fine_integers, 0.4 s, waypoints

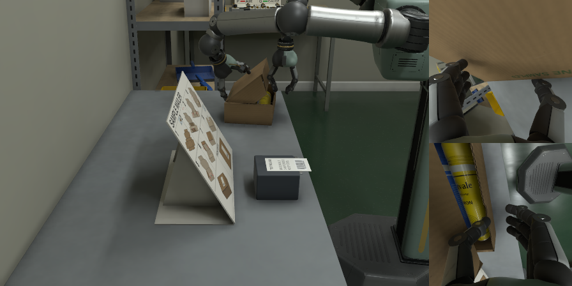R 451 7 109, 1 0 -100, -100 0 -1, 28, tips 0 -28 147, 23 18 147, 0 18 147, -23 18 146. L 635 7 119, -29 -60 -74, 42 61 -67, 115, tips 0 68 145, 23 -65 147, 0 -65 147, -23 -65 147. Base. Camera 392 1701 624, 17 -90 -40, -98 -18 -1
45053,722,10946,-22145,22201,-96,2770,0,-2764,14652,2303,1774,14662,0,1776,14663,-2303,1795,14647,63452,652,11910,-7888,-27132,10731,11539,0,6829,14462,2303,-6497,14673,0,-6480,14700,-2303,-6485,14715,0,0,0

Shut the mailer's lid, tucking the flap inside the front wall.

44600,846,8987,-22169,22255,-4,2101,0,-2008,14485,2303,1800,14671,0,1807,14673,-2303,1827,14633,62100,681,11189,-10321,-27589,9694,9682,0,5906,14700,2303,-6520,14711,0,-6513,14692,-2303,-6517,14707,-9,-12,-4
